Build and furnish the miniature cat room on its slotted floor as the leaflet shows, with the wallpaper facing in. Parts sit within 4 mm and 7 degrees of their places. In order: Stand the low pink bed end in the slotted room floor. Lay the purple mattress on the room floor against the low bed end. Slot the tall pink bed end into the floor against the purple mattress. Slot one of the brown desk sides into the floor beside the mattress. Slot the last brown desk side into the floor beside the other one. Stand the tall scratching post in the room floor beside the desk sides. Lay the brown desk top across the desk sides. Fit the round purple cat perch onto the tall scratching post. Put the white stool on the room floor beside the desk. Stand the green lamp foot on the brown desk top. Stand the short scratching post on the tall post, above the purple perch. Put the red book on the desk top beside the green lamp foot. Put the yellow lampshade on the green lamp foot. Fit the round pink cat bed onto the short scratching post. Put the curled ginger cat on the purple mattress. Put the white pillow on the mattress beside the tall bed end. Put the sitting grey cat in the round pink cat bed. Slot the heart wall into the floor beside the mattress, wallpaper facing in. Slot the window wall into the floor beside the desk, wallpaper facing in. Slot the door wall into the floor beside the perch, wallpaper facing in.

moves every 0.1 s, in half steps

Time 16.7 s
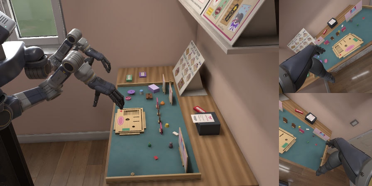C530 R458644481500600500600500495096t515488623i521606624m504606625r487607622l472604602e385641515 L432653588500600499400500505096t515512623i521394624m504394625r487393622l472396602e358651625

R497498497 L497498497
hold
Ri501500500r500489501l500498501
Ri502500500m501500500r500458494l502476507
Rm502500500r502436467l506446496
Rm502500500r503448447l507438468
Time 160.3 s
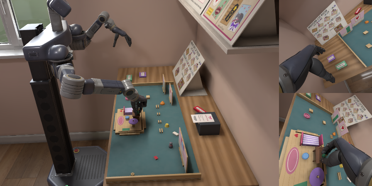C530 R487704555499600498549502587013t514530625i524557626m506560626r490541561l478540555e421623486 L461653700500600500400500498096t515512623i521394624m504394625r487393622l472396602e384651732

Rt500494500i500510500m500508500r500500501l500500501
Rt501496500i500511500m500508500r500499503l501499502
Rt501497499i500510499m501507499l501499503
Rt501500499i500507499r500499503l501499503
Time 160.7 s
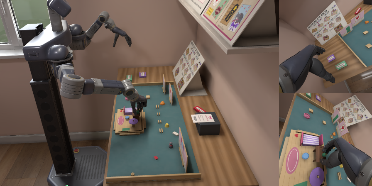C530 R487704555499600498549502587027t514526625i524568625m506568625r490540563l479539557e421623486 L461653700500600500400500498096t515512623i521394624m504394625r487393622l472396602e384651732

Ri500504500m501500500r500500502l500500502
R497494500i500498501m500498501r500500502e501492501
R497488500i500496501m500497500l500500501e503490503
R497478500e499486501
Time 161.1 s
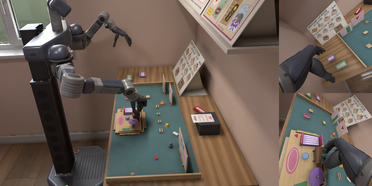C530 R487703555499600498549502587027t515526624i524569625m507568626r490540565l478539559e421622486 L461653700500600500400500498096t515512623i521394624m504394625r487393622l472396602e383651732

R499468499m500499500e494482500
R500466500
R497472500
R497482500
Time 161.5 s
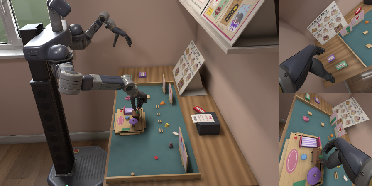C530 R487696555499600498549502587026t515526624i524567625m507567625r490540566l479539559e420618486 L461653700500600500400500498096t515512623i521394624m504394625r487393622l472396602e383651732

hold
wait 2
Rt500499501i500502501m500499499
Rt500491502i499511502m499492494
Rt500478502i497525502m498481478
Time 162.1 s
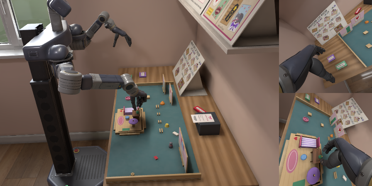C530 R487696555499600498549502587029t515524625i524570627m506565624r490540566l479539559e420618486 L461653700500600500400500498096t515512623i521394624m504394625r487393622l472396602e383651732

Rt500468499i493531498m499480463
Rt500470497i493527496m502488460
Rm502495472
Rm500498489
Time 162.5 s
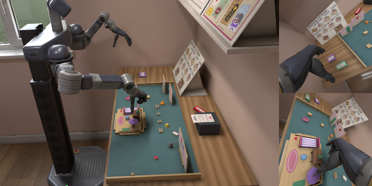C530 R487696555499600498549502587070t515490624i516604624m506545580r490540566l479539559e420618486 L461653700500600500400500498096t515512623i521394624m504394625r487393622l472396602e383651732

Rm500499495
Ri499500500
R497494494500502500500t500512501i499492501
R497488486500504500500t500516502i499488502
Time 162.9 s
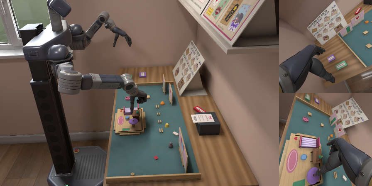C530 R487695554499600498550502587069t515490624i515604624m506544575r490540566l479539559e419618486 L461653700500600500400500498096t515512623i521394624m504394625r487393622l472396602e383651732

R495486463499510499500t500515501i500488501
R496492435497518500500t500511500i500487500e458486488
R495502414497524500500t500510500i500488500e448486486
R492510402496528498500t500512500i500488500e442492486
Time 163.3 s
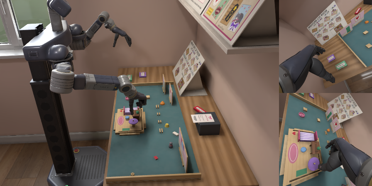C530 R486694542499600496560504580043t515508625i515586625m506544575r490540566l479539559e411616483 L461653700500600499400500498096t515512623i521394624m504394625r487393622l472396602e383651732

R492512399496528498500t500511500i500488500e444498487
R492514399496528498500t500510500i500488500e451498492
R492514399494530497500t500509500i500488500e456500495
R492514399494530497500t500509500i500495500e456504495
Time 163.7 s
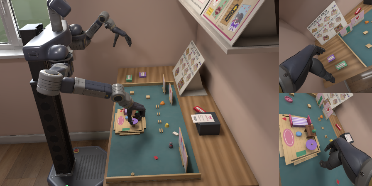C530 R485697519499600493576505565023t515520625i515572626m506544575r490540566l479539559e399615481 L461653700500600500400500498096t515512623i521394624m504394625r487393622l472396602e383651732

R492514399494528497500t500503500i500495500e463508496
R492514399494528497500t500504500i500496500e470506498
R492514399494528497500t500503499i500495499m500500499e473508498
R492514399494528497500t501506499i501493499m500500497r500500498l500500498e476510498
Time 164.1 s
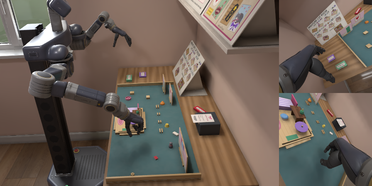C530 R484700500500600490587505549015t515525625i515567626m506544575r490540566l479539559e391617481 L461652700500600500400500498096t515512623i521394624m504394625r487393622l472396602e384651732

R492514399496528496500t500502499i500498499m500499500r500500501l501500500e482512498
R492512399496530496500t500505499i500496499m500500499r500500499l500500499
R492514399494530497500t500499501i499503501m500500502r500500501l500500501
R494514401494528497500
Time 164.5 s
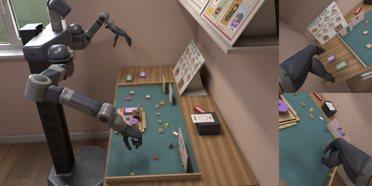C530 R482704475499599487596504526008t515530624i515563625m506544573r490540565l479539559e387621480 L461652700500600500400500498096t515512623i521394624m504394625r487393622l472396602e383651731

R495512402494528494500t500497501e499516499
R494512406494526494500e501514499
R492510419496522496500e504514499
R494508439497518497500
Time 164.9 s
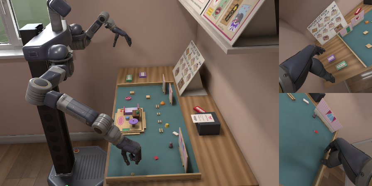C530 R481707455500599484600501507012t515528625i515566626m506544574r490540566l478539559e387625480 L461652700500600500400500498096t515512623i521394624m504394625r487393622l472396602e383651731

R497504462497512497500
R498500480
R497500491497502500500
hold
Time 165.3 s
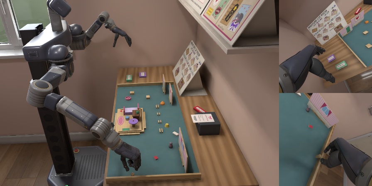C530 R481707449500598483600500502012t515528625i515566626m506544574r490540566l478539559e388626480 L461652700500600500400500498096t515512623i521394624m504394625r487393622l472396602e384651732

hold
R499498501
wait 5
R499498501
hold
hold
R499510501501502499500
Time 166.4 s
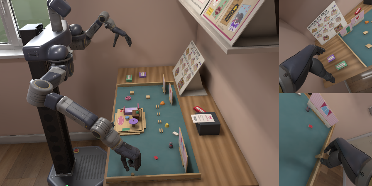C530 R481707449500598482600500501012t515528625i515566626m506544574r490540566l478539559e388626480 L461652700500600500400500498096t515512623i521394624m504394625r487393622l472396602e384651732

R497522503
R499530501
R499530501
R499528501
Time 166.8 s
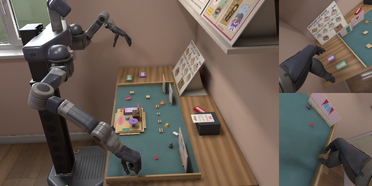C530 R481713449500599483600500501012t515528625i515566626m506544574r490540566l478539559e389630479 L461652700500600500400500498096t515512623i521394624m504394625r487393622l472396602e384651732

R497520500
hold
hold
hold
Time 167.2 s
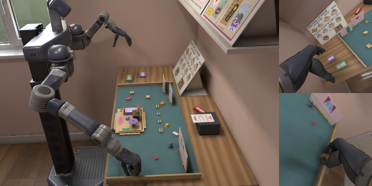C530 R481716449500599483600500501012t515528625i515566626m506544574r490540566l478539559e389633479 L461652700500600500400500498096t515512623i521394624m504394625r487393622l472396602e384651732

Rt500507500i501494500
hold
Ri501493500
Rt500506500i500494500
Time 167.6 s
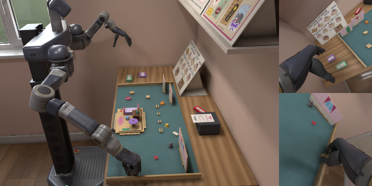C530 R481716449500599483600500501004t515533625i516561626m506544574r490540566l478539559e389632479 L461652700500600500400500498096t515512623i521394624m504394625r487393622l472396602e384651732

Rt500504499i500496499m500500499
Rt501507497i501493497m500500497r500500498l501500498
R499496501r500500497
R499490501t501509498i502491498m500500497l501500497
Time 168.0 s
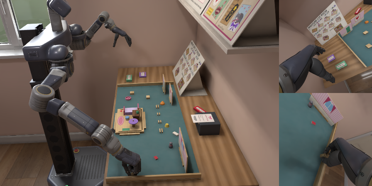C530 R481716449500599483600500501003t515534624i516560625m506544572r490540564l479539558e389632479 L461652700500600500400500498096t515512623i521394624m504394625r487393622l472396602e384651732

R497480500m500500497r500500497e499484499
R499470499i501491498m500500497r500500497l500500498e500478500
R499470501e500478500
R499474501m500500497r500501498l500501498
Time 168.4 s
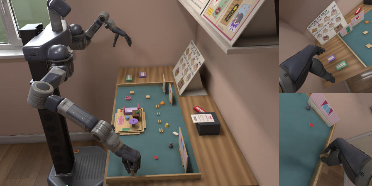C530 R481710449500599483600500501003t515534625i516560626m507544569r490540561l479539555e388628479 L461652700500600500400500498096t515512623i521394624m504394625r487393622l472396602e384651732

R497482500
hold
hold
hold
Re497508500
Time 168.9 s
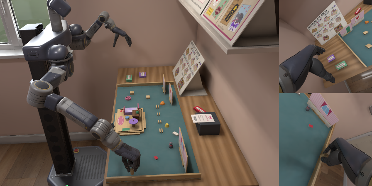C530 R481709449500599483600500501003t515534625i516560626m507544567r490541560l479540554e388627480 L461652700500600500400500498096t515512623i521394624m504394625r487393622l472396602e383651731

R499498501e489530500 Le499500501
Re484546501
Re482556504
Re486558505
